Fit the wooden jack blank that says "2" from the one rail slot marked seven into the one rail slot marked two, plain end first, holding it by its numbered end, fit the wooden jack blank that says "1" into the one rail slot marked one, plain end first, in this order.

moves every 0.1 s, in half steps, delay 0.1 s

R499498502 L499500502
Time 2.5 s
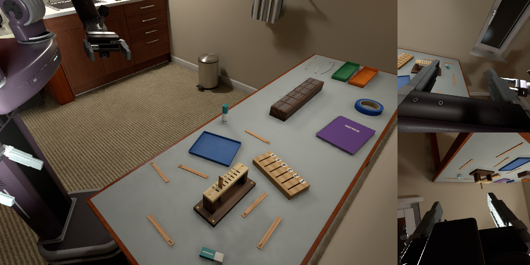C539 R400610339584553492509500600094e345514322 L435568425548512413415482450094e385496477

B503501500
B509503500
B518506500
B528510500
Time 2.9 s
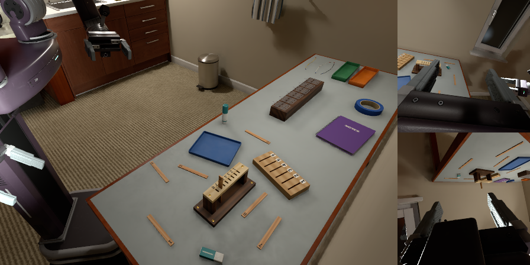C539 R401610340584553493509500600094e346514322 L436567425549512413415483450094e387496477

B537513500
B545515500
L505500504 B551517500
B556520500
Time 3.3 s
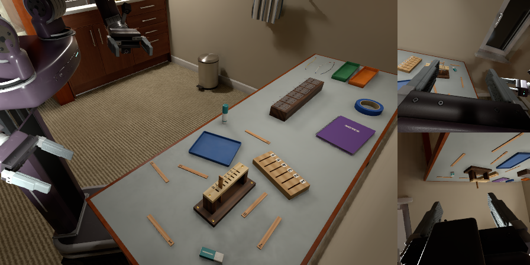C539 R421610350584553493509500600094e367514332 L457568435549512413415482450094e407496487

B560521500
B563521500
B565522500
B564522500
